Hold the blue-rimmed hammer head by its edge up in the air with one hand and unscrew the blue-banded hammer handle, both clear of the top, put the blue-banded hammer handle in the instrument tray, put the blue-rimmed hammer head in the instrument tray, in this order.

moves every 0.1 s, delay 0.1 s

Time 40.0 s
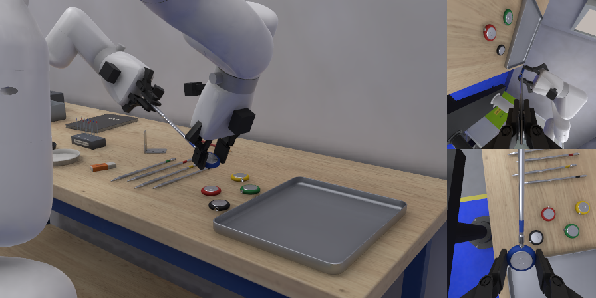C516 R494564463473591531575500566043e463484352 L463546499560540431560420507007e360482468

L499499500462475543500
L500499500462475543500
L499499500462475543500
L500500501462476542500
L499500501461475542500
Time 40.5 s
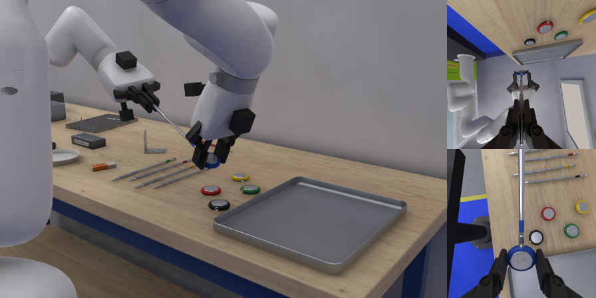C516 R494564463473591531576500566043e463484352 L463546499560540431575500566006e360482467

L500499501462475542500
L500499501462475542500
L500499501462475542500
L499500501462475542500
L499500501462475542500
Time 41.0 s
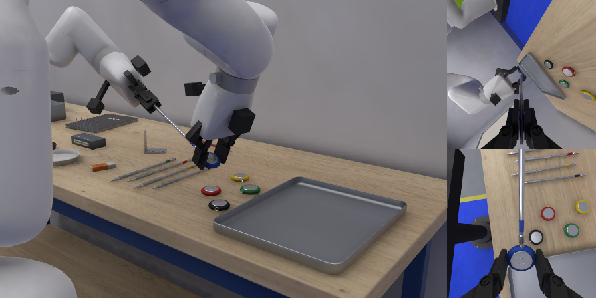C516 R494564463474591531576500565043e463485352 L463545499560540431516579559007e360482468

L499500501462475542500
L500500501464476540500
L500500501476484526500
L500499501489493512500
hold
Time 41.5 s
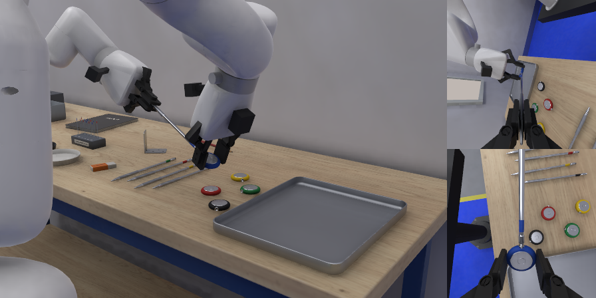C516 R494564463474591531576500565043e463485352 L463545499560540431451587507007e360482468

L499500501
L499500501
L500500501500500500515
L500500500
L501501499508505491500
L500501498522514476500
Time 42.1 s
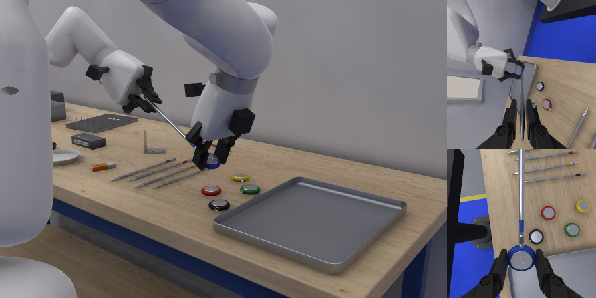C516 R494565463474592531576500565043e463485352 L463545500560540431450587506021e360482468

L501500498533521463500
L500500500538524458500
L500501500538525458500
L500500500539525458500
L500500500538525457500
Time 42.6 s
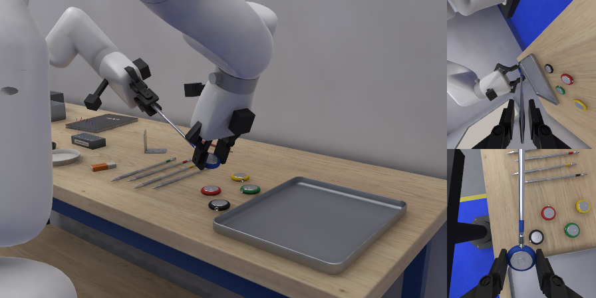C516 R494564463474591531576500565043e463485352 L463546499560540431519577560022e360482468

L500500500538524458500
L500501500538525457500
L500499500538524458500
L500500500538525458500
L500500500539524457500
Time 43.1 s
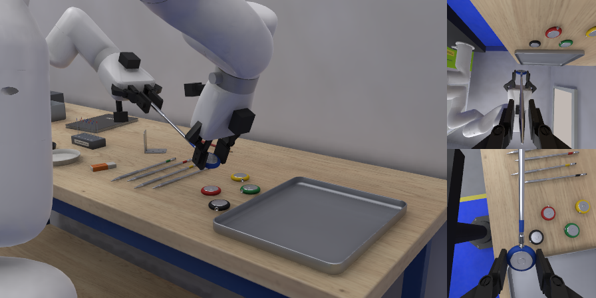C516 R494564463474591531576500565043e463485352 L463546499560539431576497565022e360482468

L500500500539525457500
L500500499538525457500
L500500500538525458500
L500500500538525457500
L500500500539524457500
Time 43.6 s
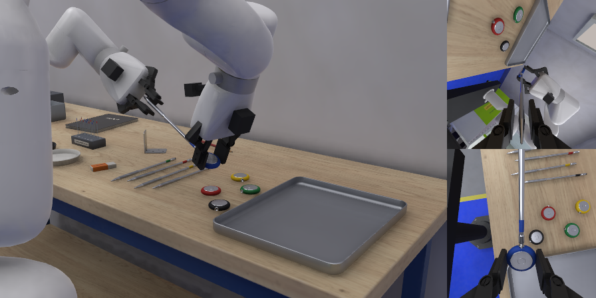C516 R494564463474591531576500565043e463485352 L463546499560540430559419505022e360482468

L500500500538524458500
L500500500538524458500
L500500500538525458500
L500500500538525458500
L500500500538525457500
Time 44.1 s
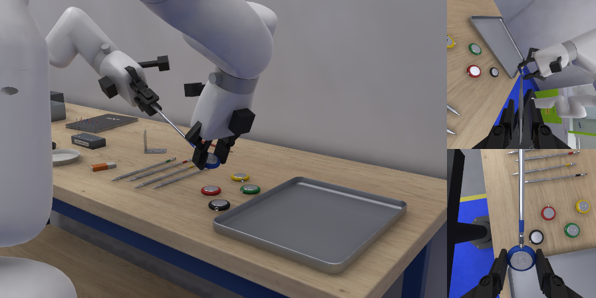C516 R494564463474591531576500565043e463485352 L463546499560540431483422440022e360482468

L500500500538524458500
L500500500538524458500
L500500500538525457500
L500500500538525458500
L500501500539525457500
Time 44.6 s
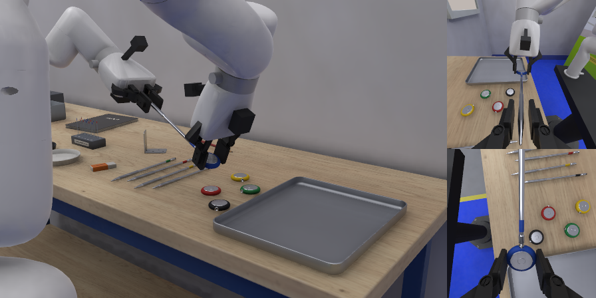C516 R494564463474591531576500565043e463485352 L463546499560539430424502435022e360482468

L499499500538524458500
L500500500530520466500
L500500500517511481500
hold
hold
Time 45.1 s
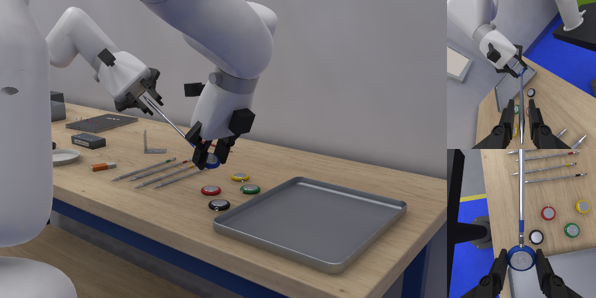C516 R494564463474591531576500565043e463485352 L463546499560540431429565475022e360482468

L500500500500500500478
hold
hold
hold
hold
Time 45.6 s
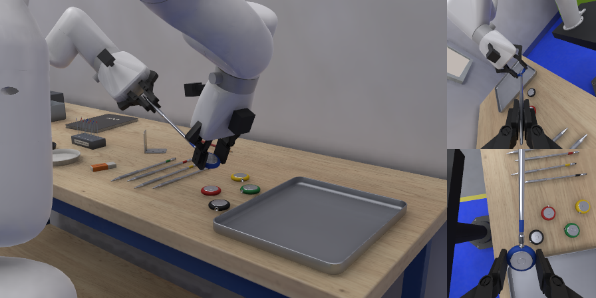C516 R494564463474591531576500565043e463485352 L463546499560540431429566475007e360482468

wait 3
L499500500486491516500
L499499501471481532500
L499499501462476542500
L500499501462475543500
L500500501462476542500
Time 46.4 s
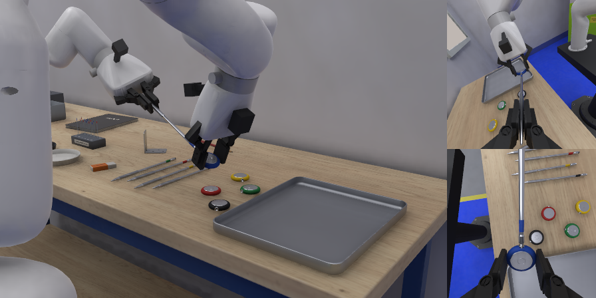C516 R494564463474591531576500565043e463485352 L463545499560540431420527446006e360482468

L499500501462475542500
L499500501462475542500
L499499501462475542500
L499499501462475542500
L499499501462475542500
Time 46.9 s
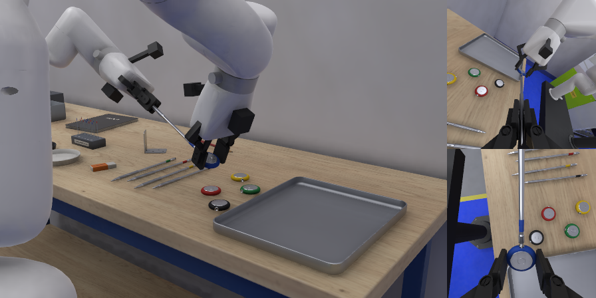C516 R494564463474591531575500566043e463485352 L463546499560540431462438432006e360482468

L499499501462475542500
L499499501462475543500
L499499501462475543500
L499499501462475543500
L500499501462475542500
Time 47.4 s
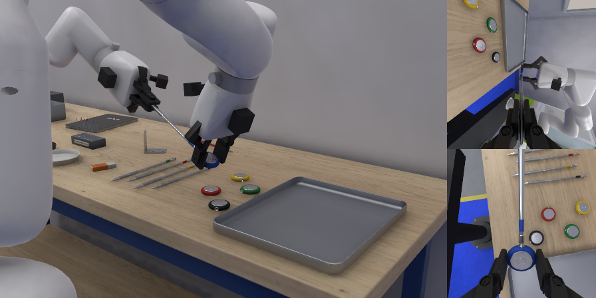C516 R494564463474591531576500565043e463485352 L462545500560540431541410485006e360482468

L500500499464477539500
L500500500475485527500
hold
L500500500498499502500
hold
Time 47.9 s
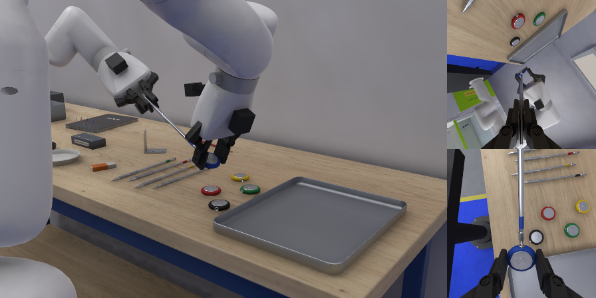C516 R494564463474591531576500565043e463484352 L462545500560540431577449537006e360482468

hold
R508505492 L501500500511507487500
R518509484498502499500 L500500500522515475500
R532510479495507498500 L500500500529519467500
R540504483492511496500 L500500500530519467500
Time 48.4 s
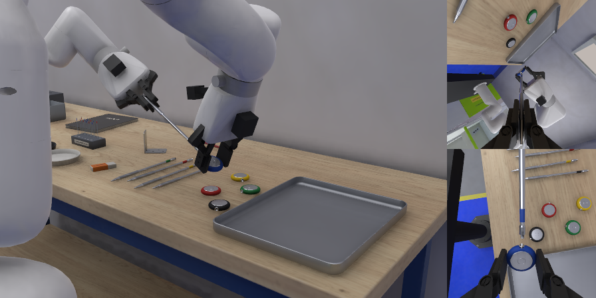C516 R497566460474592530576500565043e463484351 L462545500560539431571433523006e360482468

R547501487490513495500 L500500500530519466500
R553500490489514495500 L500500500530519467500
R554498492489514495500 L500500500530519467500
R554497492489514494500 L502500499529519468500
R553497492489514494500 L512502493521516474500
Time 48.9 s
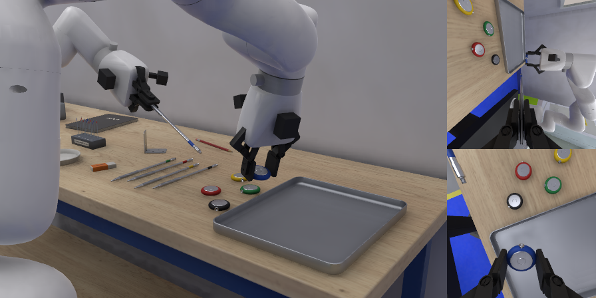C516 R519567453486597520588503547043e467487356 L462545500560540431521408466006e360482468

R552498491490514494500 L523505487513513482500
R548499492491513495500 L533508482508512486500
R543498493492512495500 L536507482508511486500
R535498495493510496500 L537508481508511486500
R526499496494507497500 L537509480508512486500e528509508
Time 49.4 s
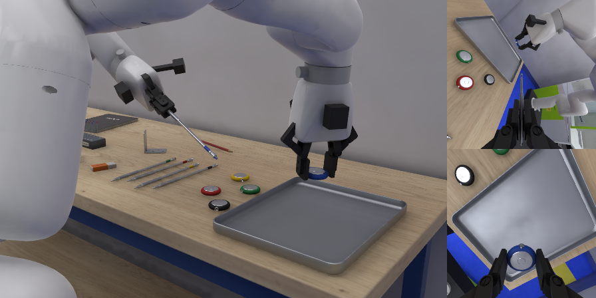C516 R543566449497600506597501526043e474493367 L473548494557537426480419444006e367484472

R516499497 L537508481508512486500
L537509480508512486500
R500500500499500500500 L536508481508511486500
L537508481508511486500
L537508480508512486500
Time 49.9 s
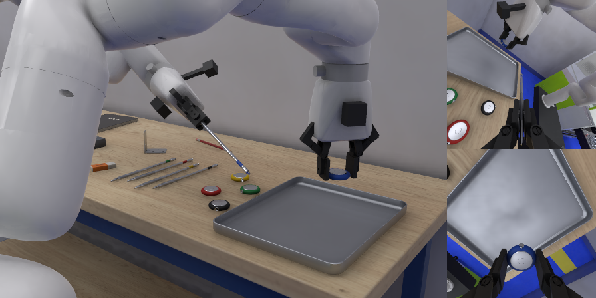C516 R550566448500600500598500520043e477497371 L491552484549535420451435442006e381489476

L536509480508512486500
L536509481508511486500
L537509481508511486500
L538508480508512486500
L537510480508512486500
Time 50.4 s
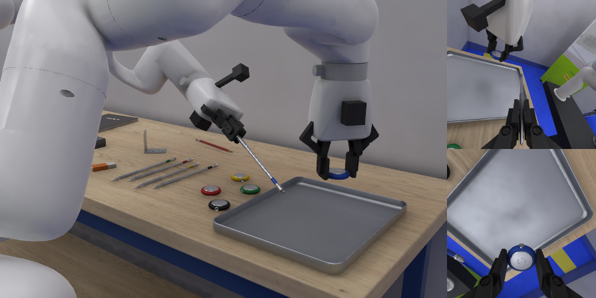C516 R550566448500600500598500520043e477497371 L508556475541535416427457447006e395498480

L535512482508511486500
L533515480508511486500
L528522481508511485500
L522529484508512486500
L513533487507511487500
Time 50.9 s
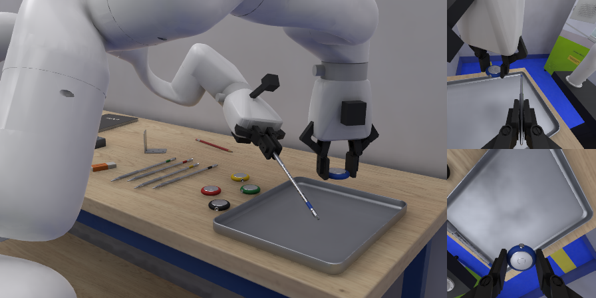C516 R550566448500600500598500520043e477497371 L525562465532538413410483460006e409513481

L506530492506509490500
L501527498508505495500
L499526503511502500500
L497524507513500503500
L497525508514499505500
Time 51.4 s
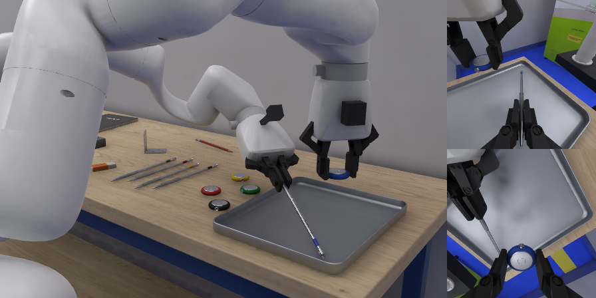C516 R550566448500600500598500520043e477497371 L528577461526545415404500471007e414522481

L498523505513500505500
L499519503512500504500
L499515502509500503500
L499509501506500502513
L500504501
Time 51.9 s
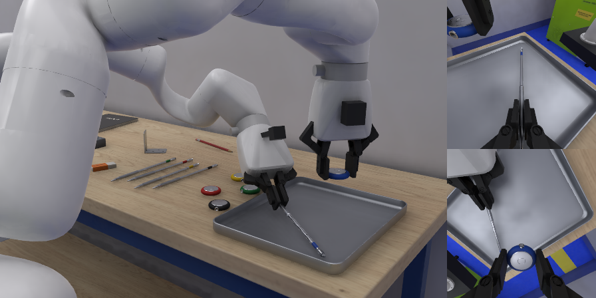C516 R550566448500600500598500520043e477497371 L527587464523562425404500471007e415521477

hold
L500500500501500500500
hold
hold
hold
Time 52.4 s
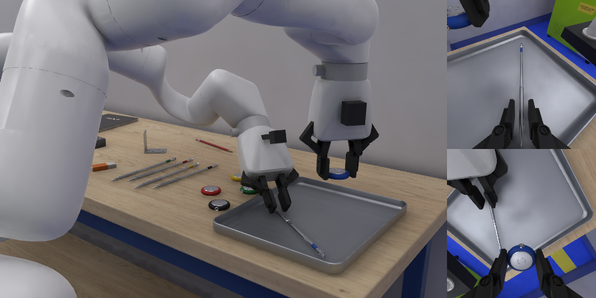C516 R550566448500600500598500520043e477497371 L527588464522564427404500471020e415521476

R500512500 L499488503
R500525500 L498475508e496493499
R500540500e498504507 L496462517
R500542501e498505508 L493461522
R500540501e499505508 L490465529
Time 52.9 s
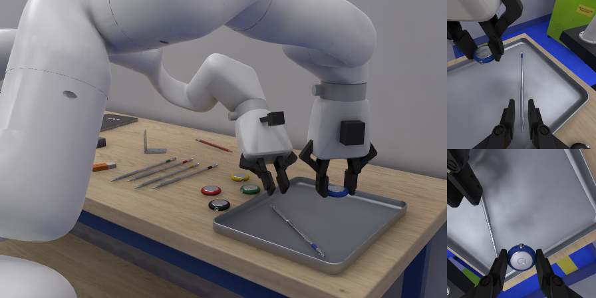C516 R550576448500600500598500520043e477498372 L526578468523564427404500471020e414518476

R500535500e500505506 L489467535
R500527500 L489473533
R500520500 L491479528
R500511500 L495488515
L497496506
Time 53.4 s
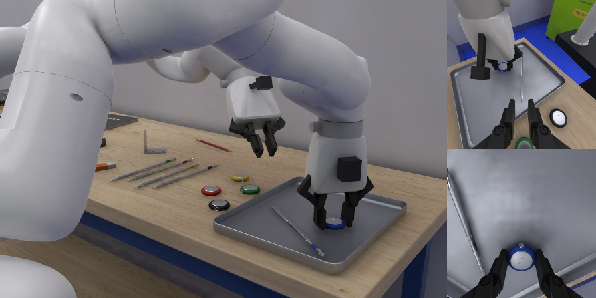C516 R550590448500600499598500520043e477500376 L522565482523565427404500471020e411517482

L499500500
hold
hold
R500500500500501500516
hold
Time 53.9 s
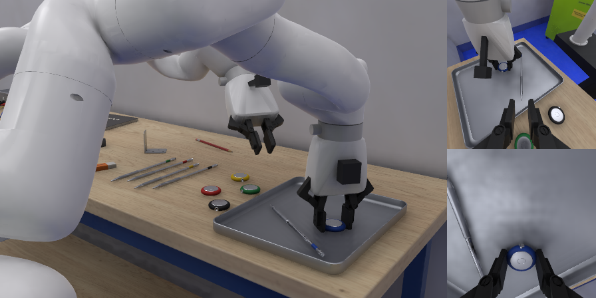C516 R550591448500600500598500520043e477501376 L521564483522564427404500471020e411518483

hold
hold
R500493500
R500480500
R501463500
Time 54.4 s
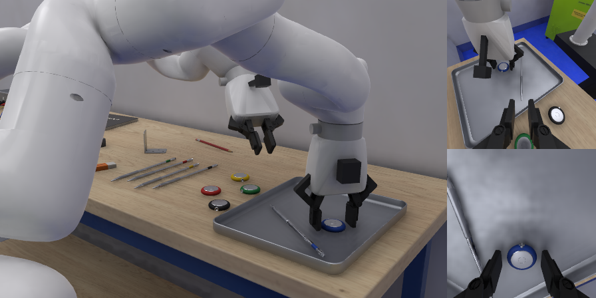C516 R550589448500600499598500519060e477501376 L521564483522564427404500471020e411518483

R501453500
R500452499500500500500
R499455500
R500466500
R500482500
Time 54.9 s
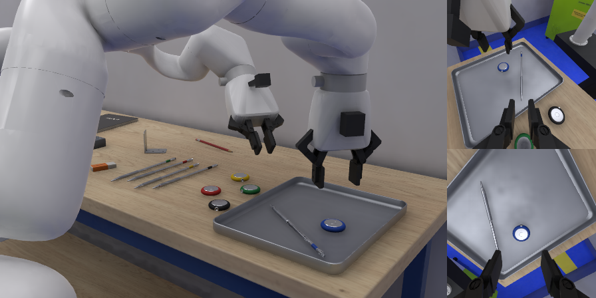C516 R550568448501600500598499519060e476497371 L521564483522564427404500471020e411518483

hold
hold
hold
hold
hold
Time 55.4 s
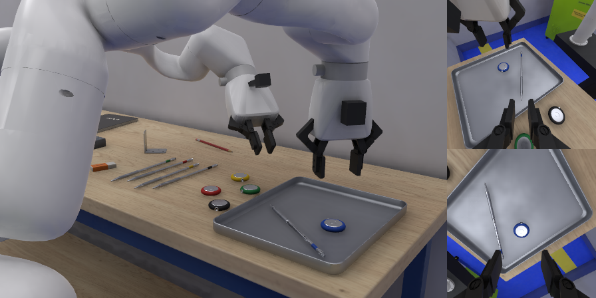C516 R550565448500600500598500519060e476497371 L521564483522564427404500471020e411518483

hold
hold
hold
hold
hold
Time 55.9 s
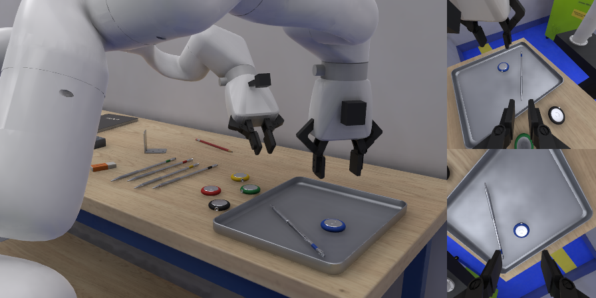C516 R550566448500600500598500519060e476497371 L521564483522564427404500471020e411518483

done
